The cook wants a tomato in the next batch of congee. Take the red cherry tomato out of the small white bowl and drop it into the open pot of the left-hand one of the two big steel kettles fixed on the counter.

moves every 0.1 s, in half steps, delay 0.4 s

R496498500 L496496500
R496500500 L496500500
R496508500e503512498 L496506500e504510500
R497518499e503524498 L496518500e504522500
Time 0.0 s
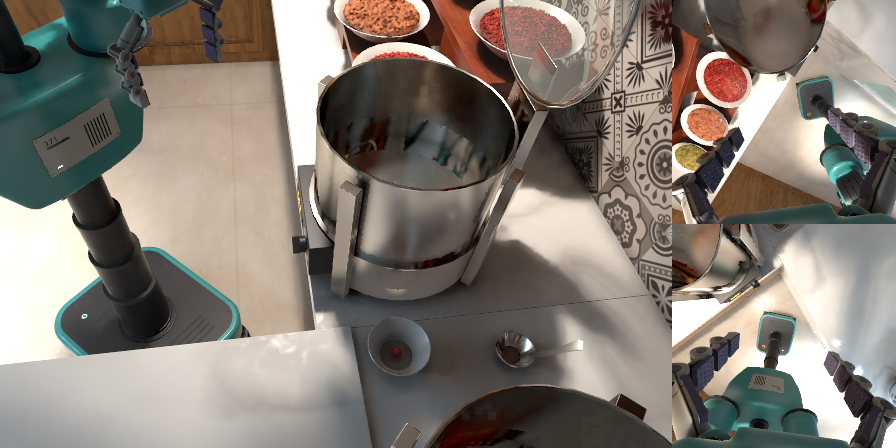C552 R456607389500600500442500419116e352531416 L497581473500600500442500418116e392529492

R497532499e503538498 L497532499e504538500
R497544499e503548498 L496544498e504548500
R497556499e503554498 L496556498e502554499
R496566500e504556500 L494564499e502556499
R494562499e503556498 L496562500e502556499
R494558499e503556498 L496558500e502556499
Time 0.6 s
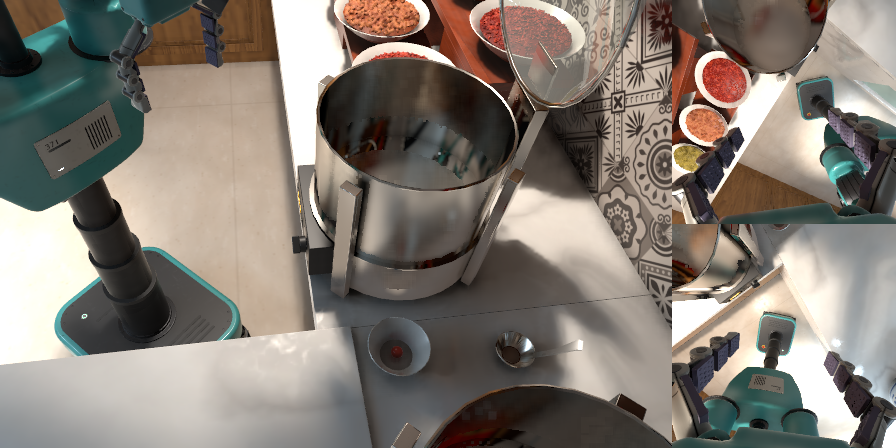C552 R456610389500600500442500419116e352533416 L497584473500600500442500418116e392532492

R496552500e503556498 L496554500e504556500
R497550499e503556498 L496550500e504556500
R497552499e503556498 L497550499e504556500
R497550499e503556498 L497548499e504556500
R496552500e503556498 L497552499e504556500
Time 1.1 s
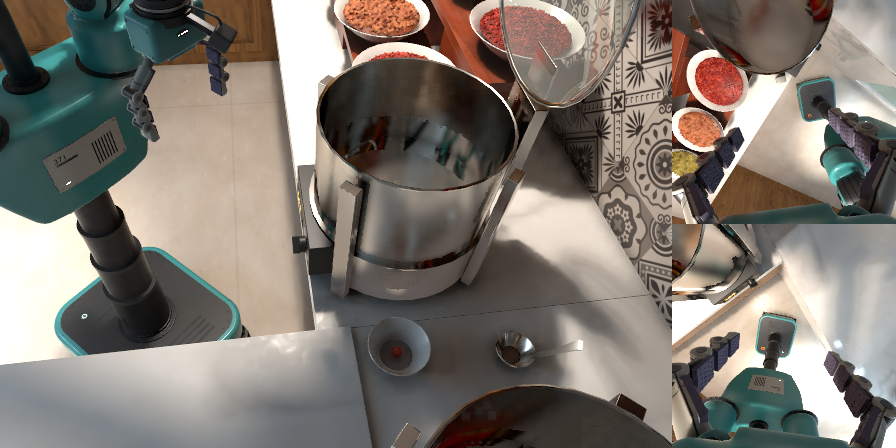C552 R456623389500600500442500419116e353544416 L497596473500600500442500418116e392543492

R496550500e502556499 L496550500e503556501
R496552500e503556498 L496552500e502556499
R497554499e503556498 L496554500e502556499
R497552499e503556498 L496552500e504556500
R497552499e503556498 L497550499e504556500
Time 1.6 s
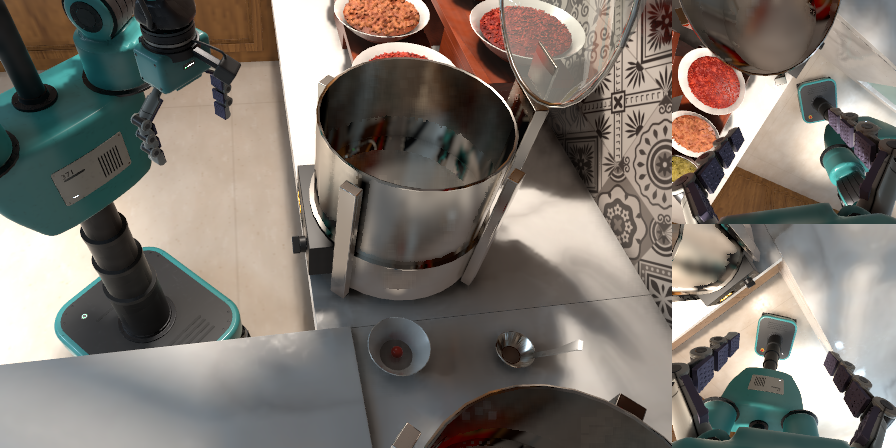C552 R456634389500600500442500419116e353555416 L497607473500600500442500418116e392554492

R497552499e502556499 L497552499e504556500
R496552500e502556499 L496550498e504556500
R496550500e502556499 L494550499e502556499
R496550500e502556499 L494550499e502556499
R497552499e503556498 L496552500e502556499
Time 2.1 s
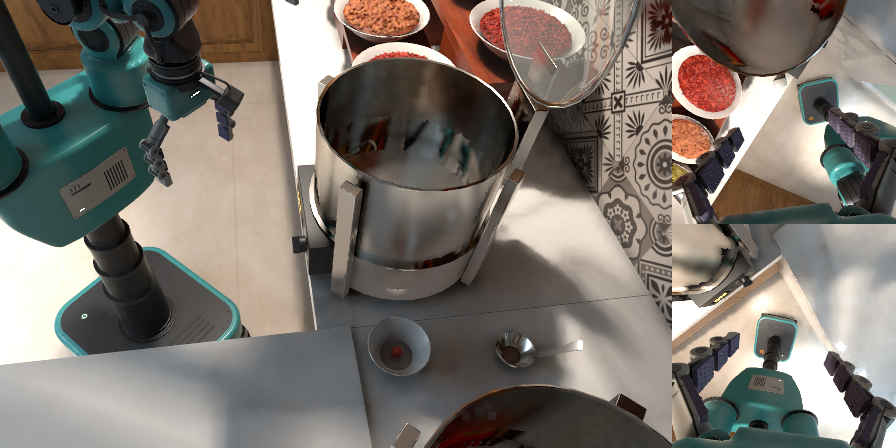C552 R456645389500600500442500419116e353567416 L497618473500600500442500418116e392565492

R497550499e503556498 L496550500e504556500
R497544499e502556499 L497542499e504556500
R497530499e500546500 L497530499e506546499
R496516500e500530500 L497516499e504530500
hold
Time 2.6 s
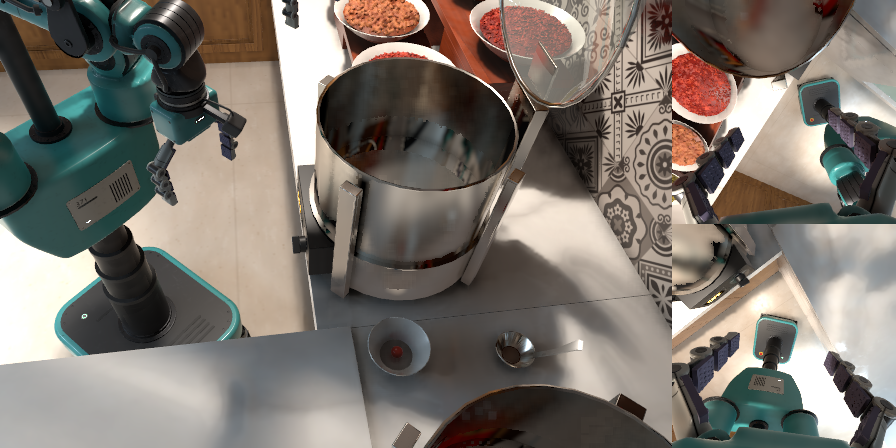C552 R455656389500600500442500419116e353578416 L496629473500600500442500418116e392576492

hold
hold
R517514490499500498480
R540528480498498497460
R570546469498494492500
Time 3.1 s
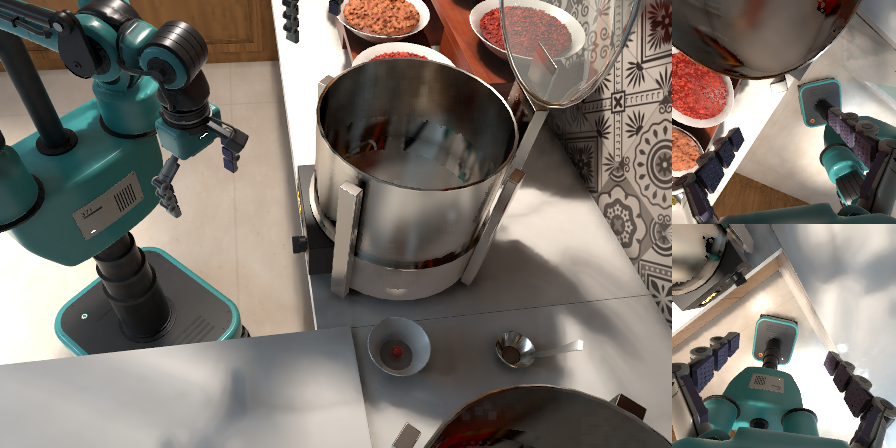C552 R456662389500600500442500419116e352586416 L497636473500600500442500418116e392584492

R594558461495490489460
R608564455492486484479
R613566454489482478475
R614564453486480473500
R614564453486476469500
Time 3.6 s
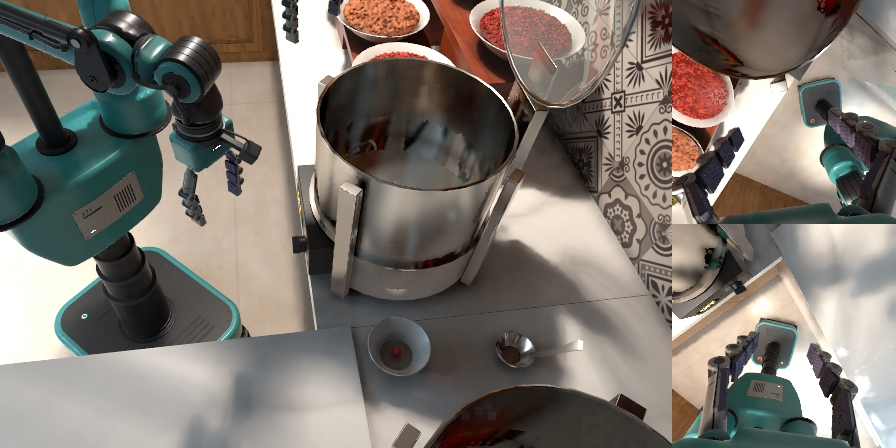C552 R463667386502600499443500418069e357587414 L497636473500600500442500418116e392584492

R616564452485476467500
R616564452486476469500
R617566454487478471500
R616566455487480475500
R614570456489484478500
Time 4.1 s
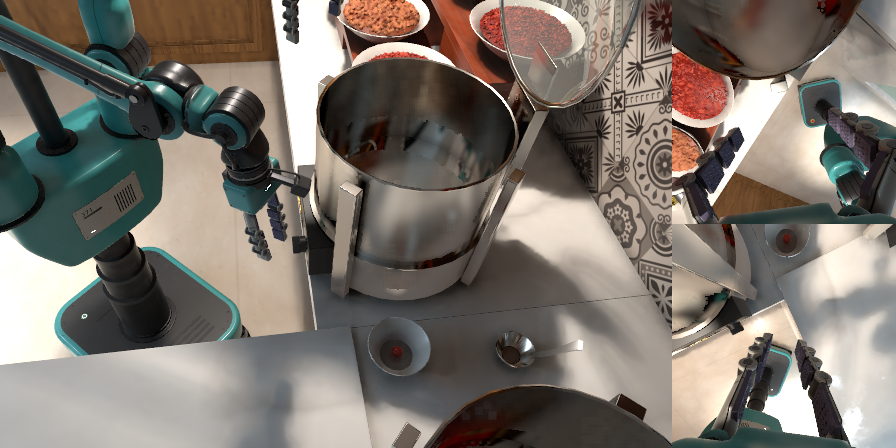C552 R486681377517598493455502411036e373593410 L497636473500600500442500418116e392584492

R612572457492488484500
R609576459495492489500
R605580461
R595578468
R580576474
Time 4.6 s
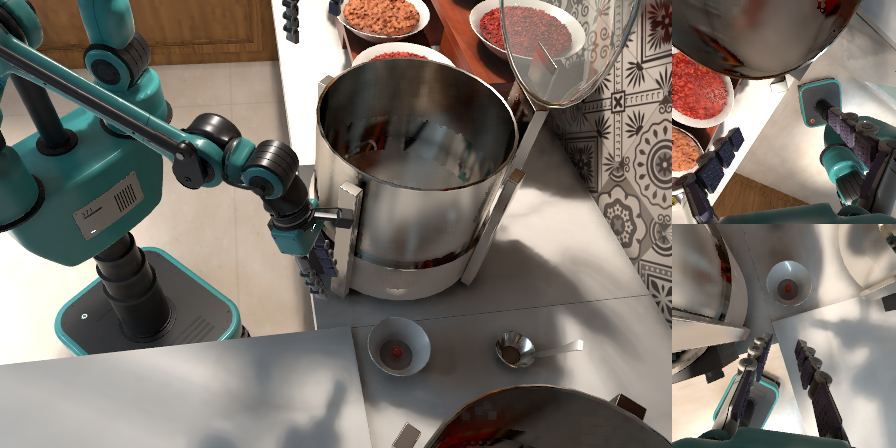C552 R510695368535593489468501405036e388603405 L497636473500600500442500418116e392584492

R560566482
R544556487
R528540492
R517528497
R508514498
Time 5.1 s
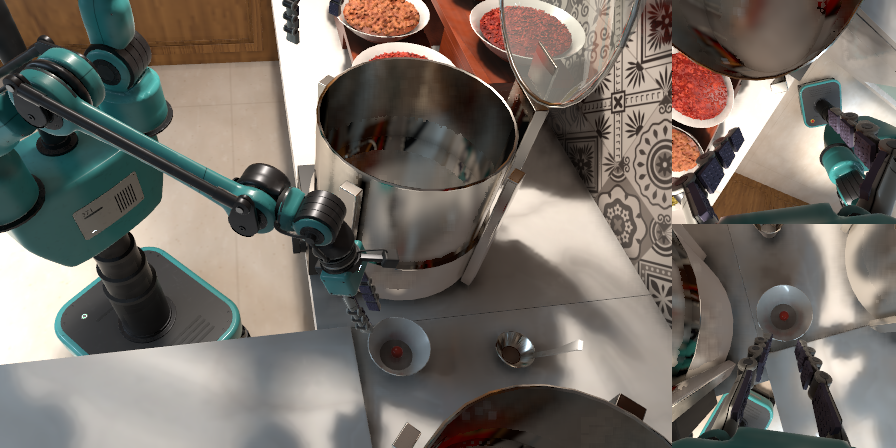C552 R530711361538592488470500404036e406623399 L497636473500600500442500418116e392584492

R502506499
hold
hold
hold
hold
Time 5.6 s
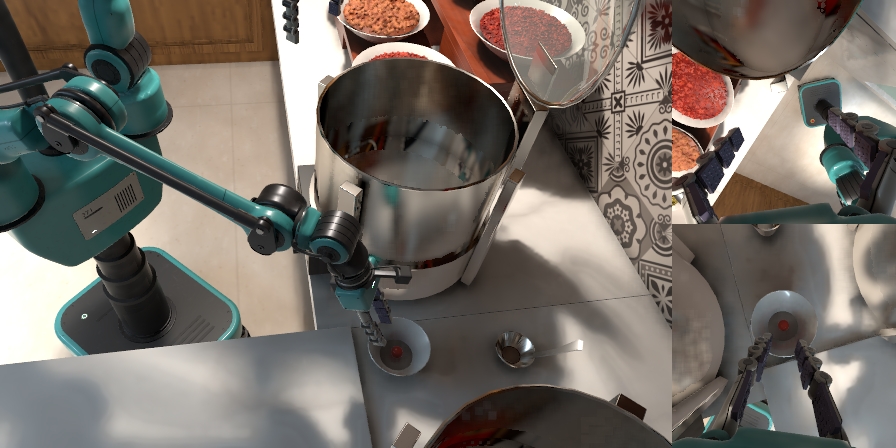C552 R535719359539592488470500404036e412633397 L497636473500600500442500418116e392584492

hold
R496494500
R494492499
hold
R494494499
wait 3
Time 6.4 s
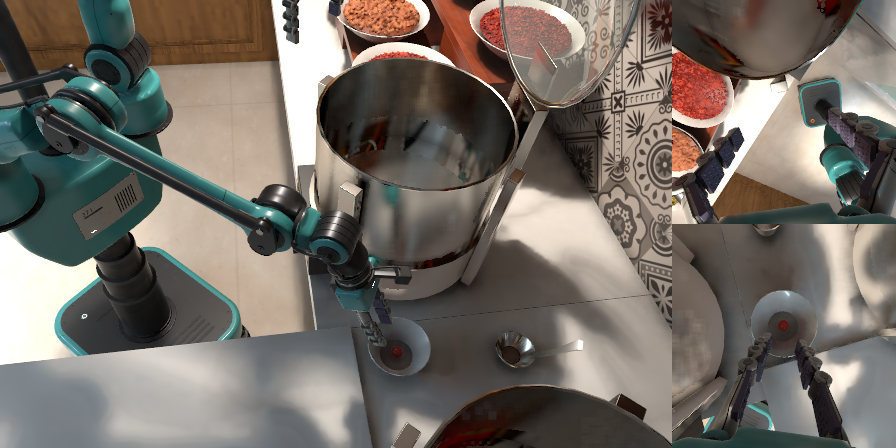C552 R535719359539591488470500404036e412633397 L497636473500600500442500418116e392584492

R506512499
R517528497
R529548494499500498500
R534560491
R533564492
R528560492
R522548494
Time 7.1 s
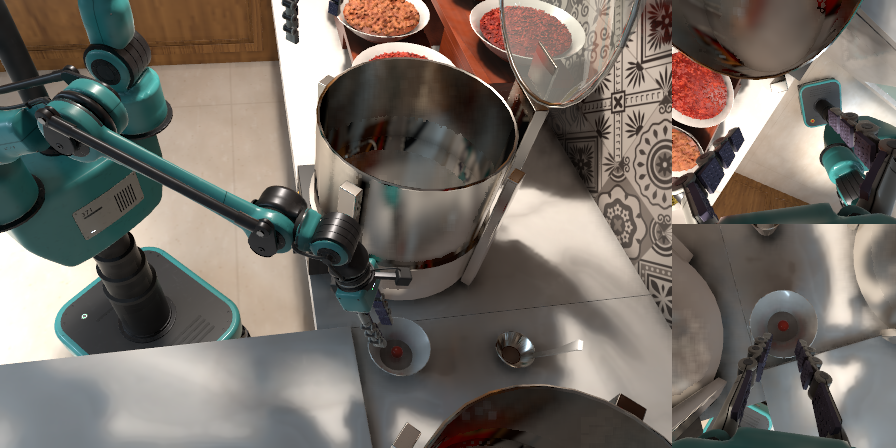C552 R536721359539591488470500404036e412635397 L496636473500600500442500418116e392584492

R517538494
R511526495
R505516497
R502508499
hold
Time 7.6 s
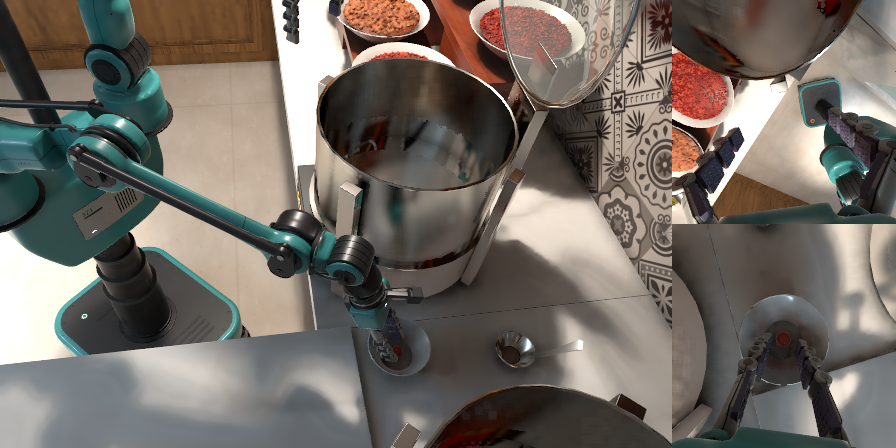C552 R543733358539591488470500404036e418651395 L497636473500600500442500418116e392584492

hold
R497496499500502500484
hold
hold
hold
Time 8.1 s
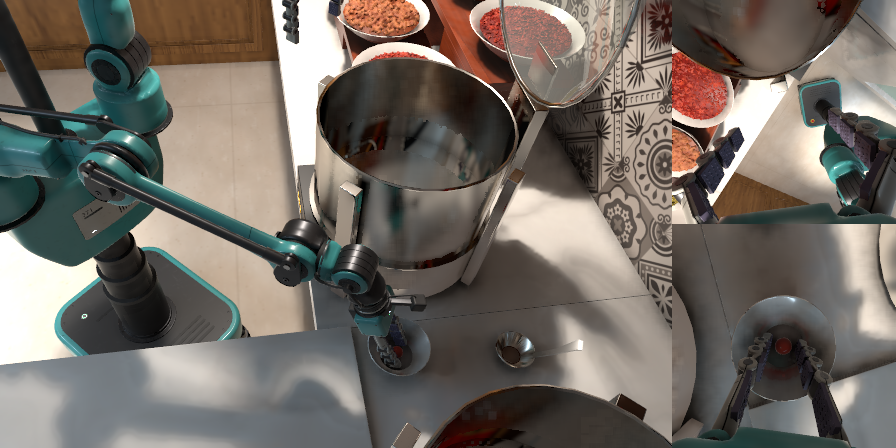C552 R545737357539591488470500404036e419657395 L497636473500600500442500418116e392584492

hold
hold
R496496500500500500497
hold
hold
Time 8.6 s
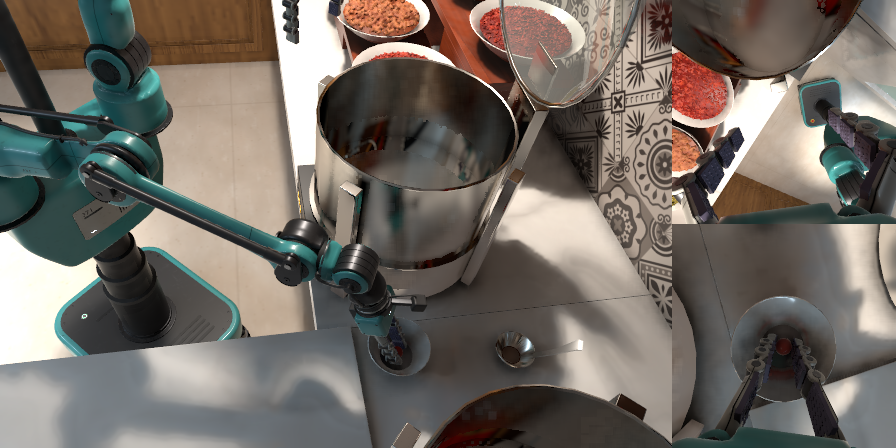C552 R545737357539591488470500405023e419658395 L497636473500600500442500418116e392584492

R497494499 L496494500
R497486499e502502499 L496486500e506490499
R497472499e502488499 L496472500e506476499
R496456500e502470499 L496458500e506460499
R496444500e502458499 L494444499e506450499
R496432500e502450499 L494432499e508444498
R497424499e500446500 L496422498e509442499
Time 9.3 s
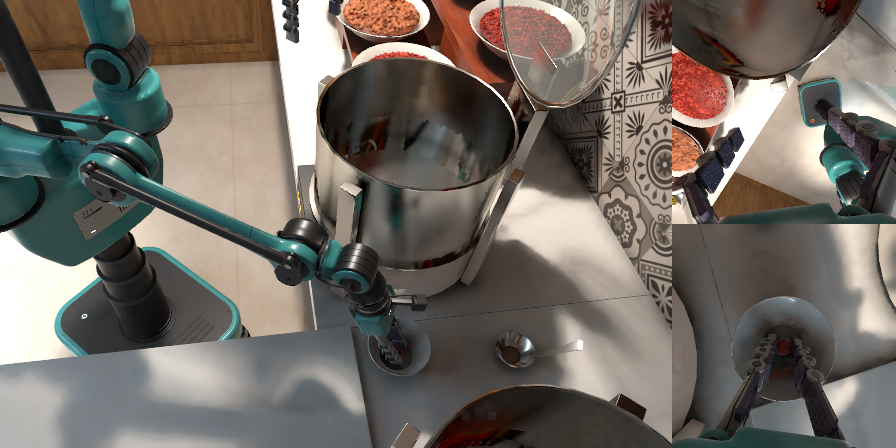C552 R545737357539591488470500405022e419658395 L497635473500600500442500418116e392584492

R497426499e502446499 L497426499e509440499
R497430499e502448499 L497430499e508440498
R496434500e502448499 L497436499e506440499
R496432500e502448499 L496434500e506440499
R496434500e502448499 L496436500e506442499
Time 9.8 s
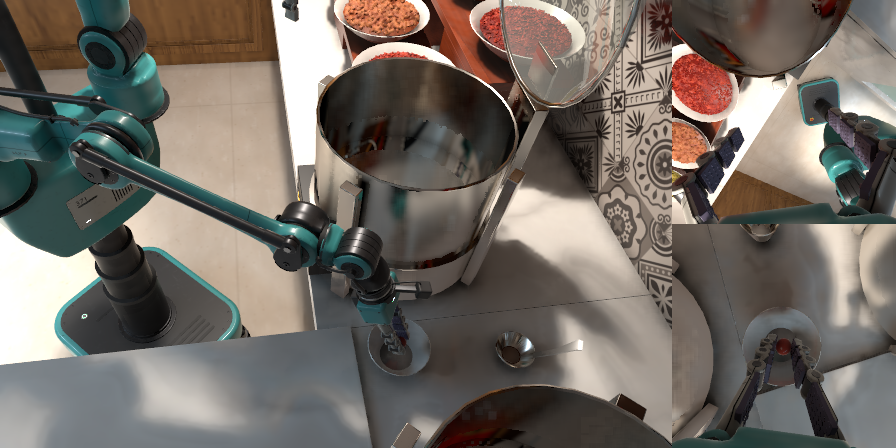C552 R545725357539591488470500405022e419647395 L496623473500600500442500418116e392574492

R497436499e502452499 L496436500e506442499
R497436499e502452499 L496436500e506440499
R497436499e502452499 L497436499e506440499
R496434500e502448499 L496436498e506440499
R494434499e502448499 L494434499e506440499
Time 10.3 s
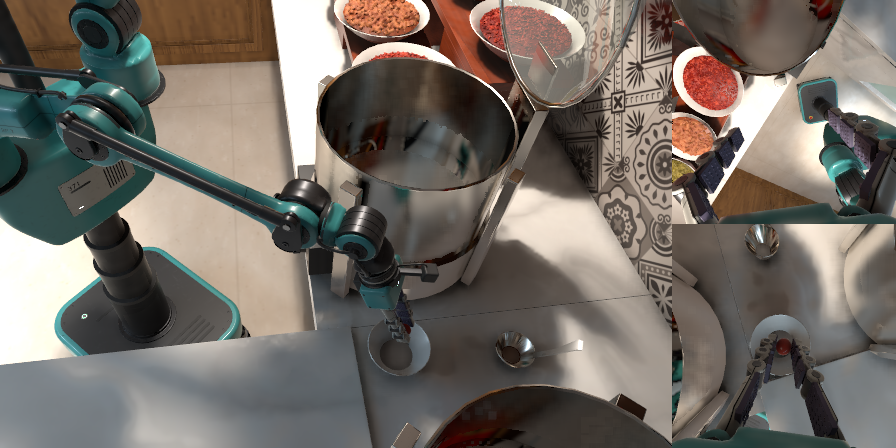C552 R545712357539591488470500405022e419634395 L497610473500600500442500418116e392562492

R494434499e502448499 L494436499e506440499
R494440499e502454499 L496440500e506440499
R496450500e503464498 L496452500e506444499
R497466499e503480498 L497466499e506462499
hold
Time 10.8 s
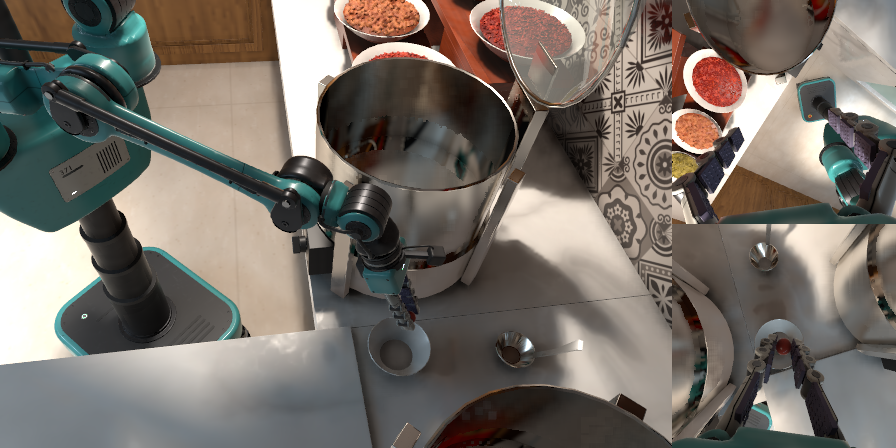C552 R545700357539591488470500405022e419622395 L497598473500600500442500418116e392549492

hold
hold
R496494500
hold
hold
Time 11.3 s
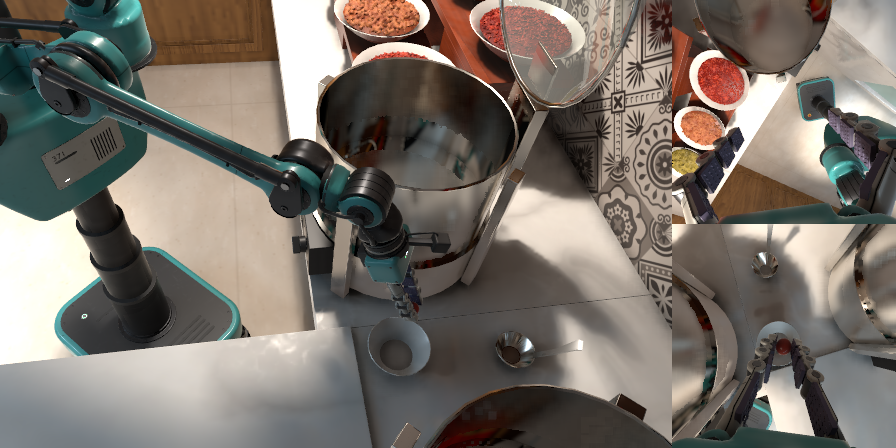C552 R545693357539591488470500405022e419613395 L497591473500600500442500418116e391539492

R493470507
R489442513499500498500
R486406523500500496500
R486380530
R486364539499502494500
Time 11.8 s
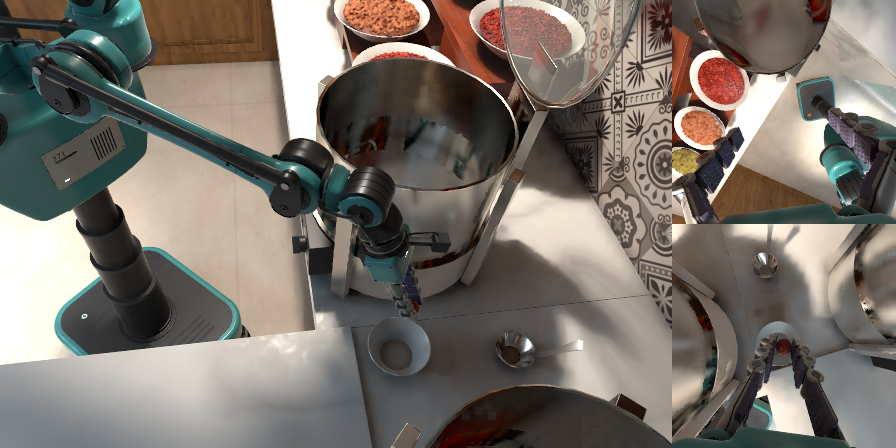C552 R545692357539591488470500405022e419613395 L497591473500600500442500418116e391539492

R490360546498504492500
R493362554498504492500
R495366561498506492500
R498372574
R501382589498506497500
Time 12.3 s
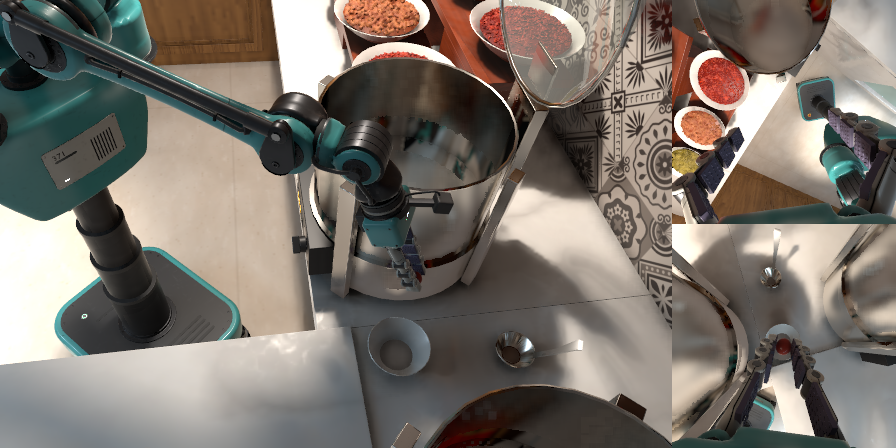C552 R543673362541590487469500405022e416597398 L497591473500600500442500418116e391539492

R501402605499506498500
R500424619500506500500
R499460632502504503500
R496494636504504507500
R493534631504504510500
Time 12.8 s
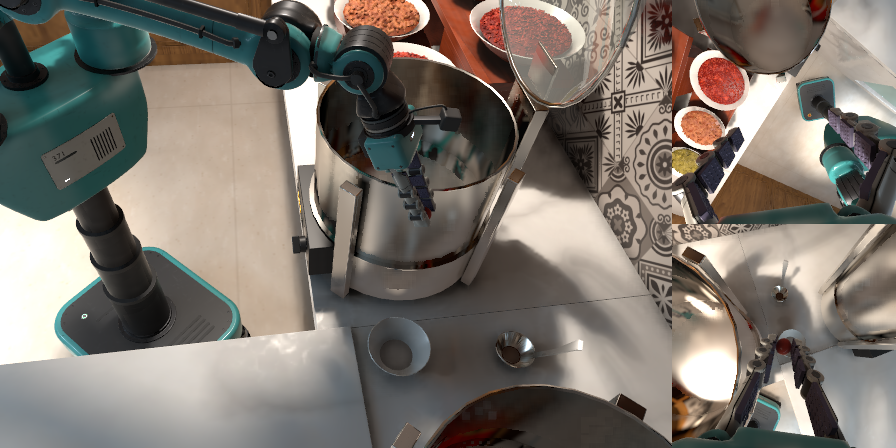C552 R543648376544588484466500406022e410582405 L497591473500600500442500418116e392539492

R492562620506504513500
R490588607507502515500
R488604592508502516500 L494496499
R489618577509500518500
R489626566509500518500
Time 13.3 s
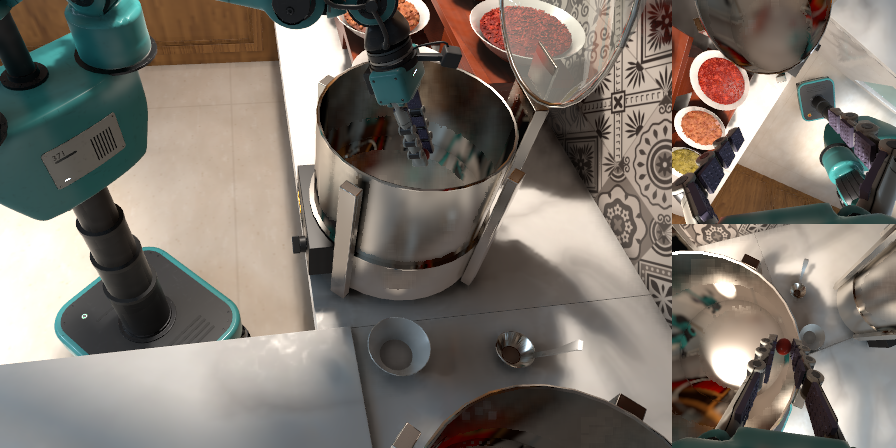C552 R543644402540590484463500407022e410579416 L497591473500600500442500418116e392539492

R490632553508500516500
R490632541506500513500
R491626531504500510500
R490612522504500507500
R492592514
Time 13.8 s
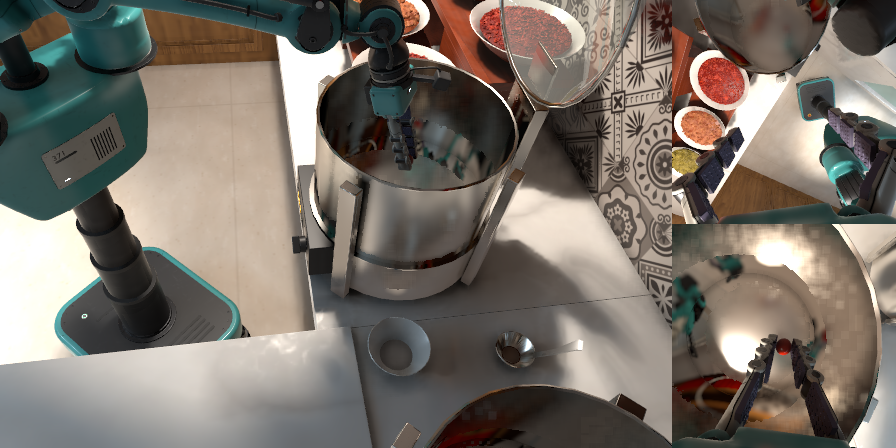C552 R542667420529595488462500408022e416590423 L497591473500600500442500418116e391539492

R494574509
R496552505
R495534503
R497518502
hold
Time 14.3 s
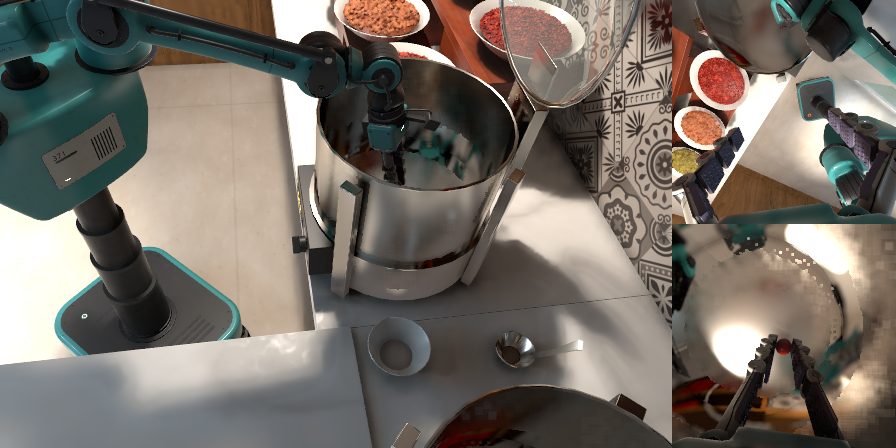C552 R541691425524597490461500408022e421605425 L497591473500600500442500418116e391539492

hold
hold
hold
R496496498500500500514
hold
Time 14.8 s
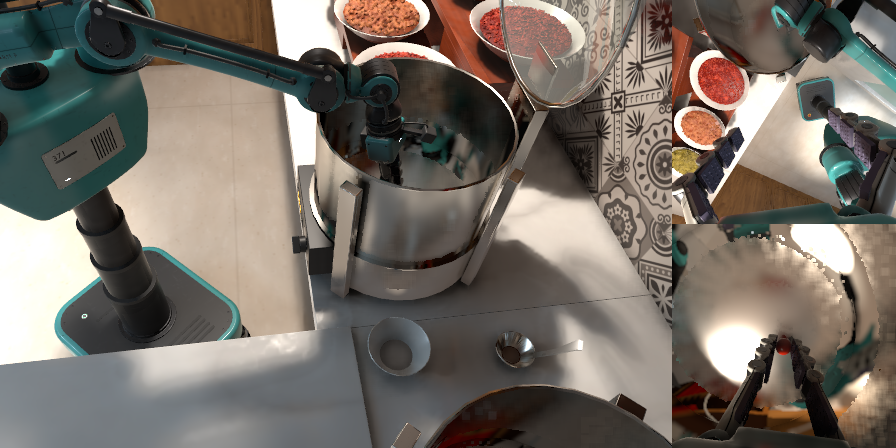C552 R541697426523597491461500408022e422610426 L497591473500600500442500418116e391539492

hold
R496494500
R496482500500500500524
R496456500
R496424500
R493396500
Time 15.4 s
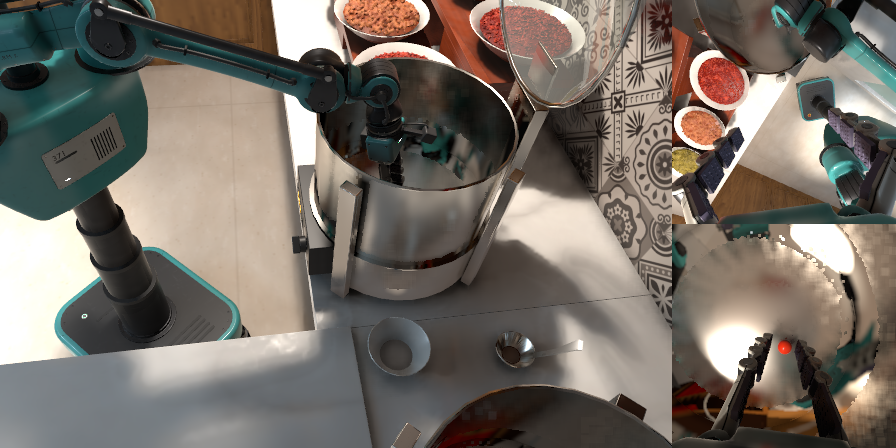C552 R541697426523597491461500408036e422611425 L497591473500600500442500418116e391539492

R490376499
R487366498
R485362498
R481362500
R476364499
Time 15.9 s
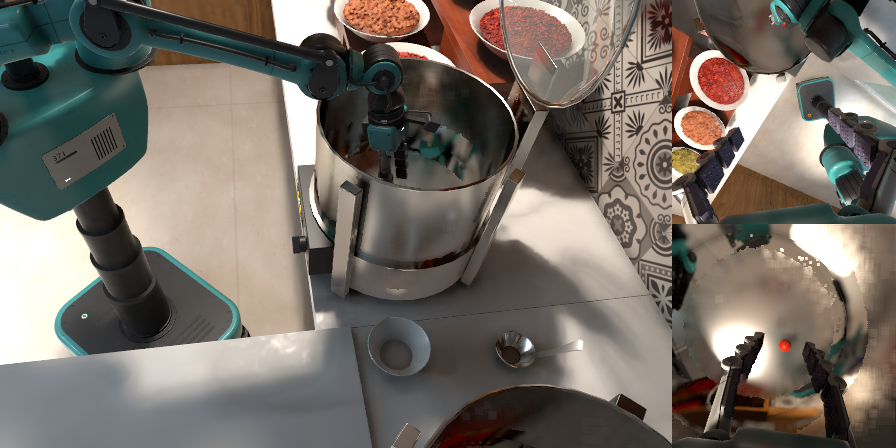C552 R541688426523597491461500408060e421605425 L497591473500600500442500418116e391539492

R471364499
R464372499
R461382498
R460400499
R461420498
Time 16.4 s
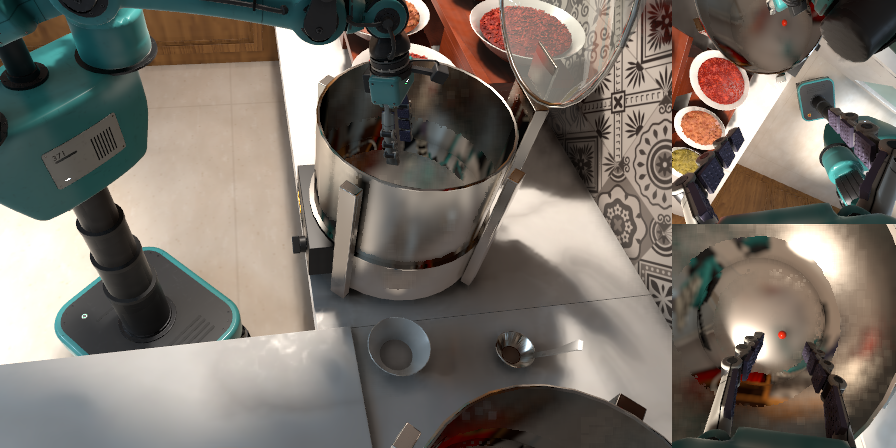C552 R539662426523597491461500408060e417592425 L497591473500600500442500418116e391539492

R467440499
R471458499
R478472499
hold
hold
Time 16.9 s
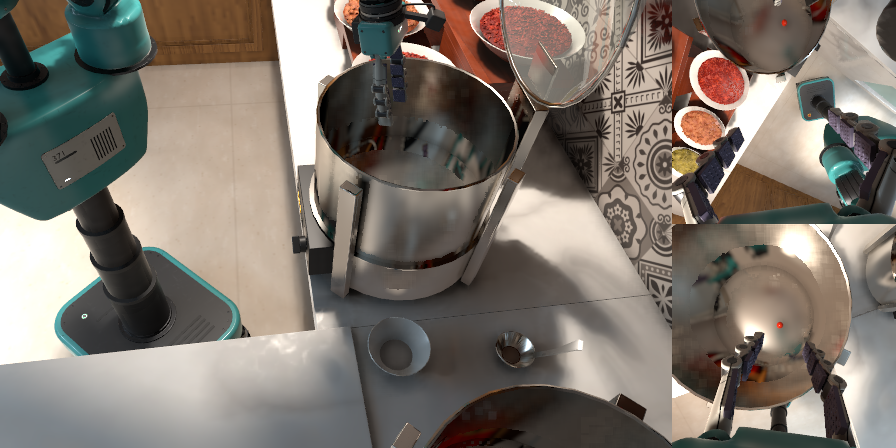C552 R532640426523597491461500408060e410579425 L496591473500600500442500418116e391539492

hold
hold
hold
hold
hold
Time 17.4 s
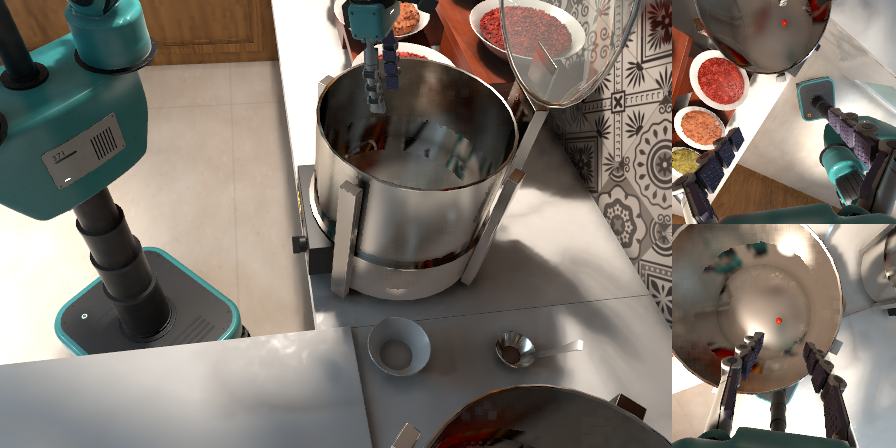C552 R529635426523597491461500408060e406574425 L497591473500600500442500418116e392539492

hold
hold
hold
hold
hold
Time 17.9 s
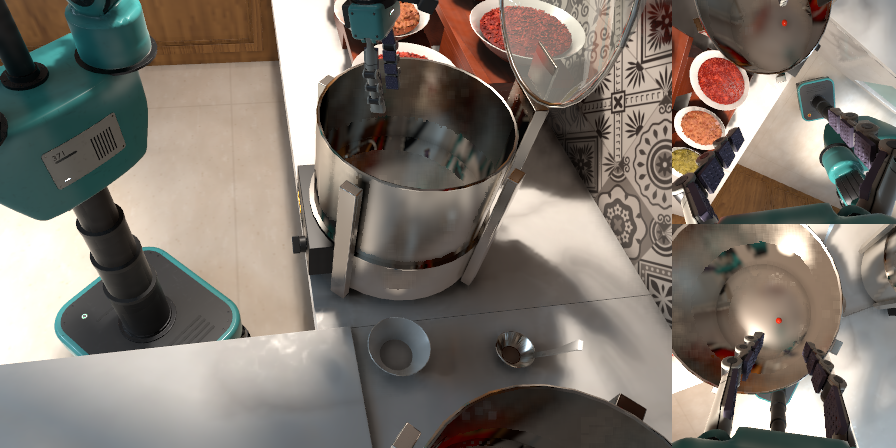C552 R529635426523597491461500408060e406574425 L497591473500600500442500418116e391539492

hold
hold
hold
hold
hold
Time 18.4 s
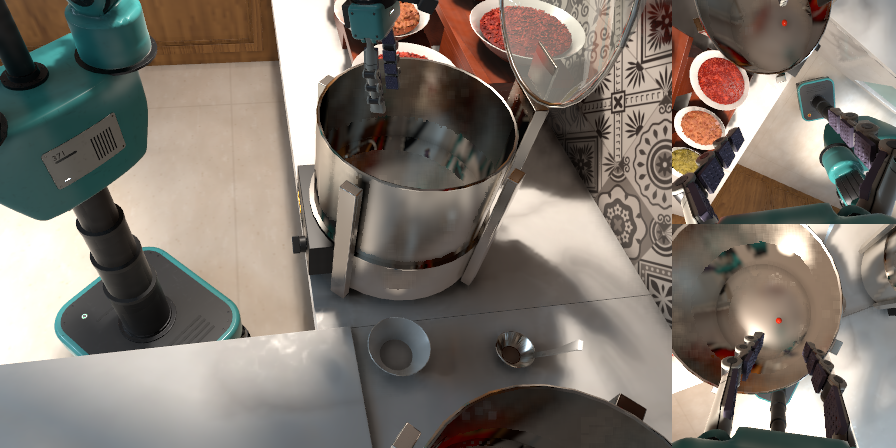C552 R529635426523597491461500408060e406574425 L497591473500600500442500418116e391539492

done
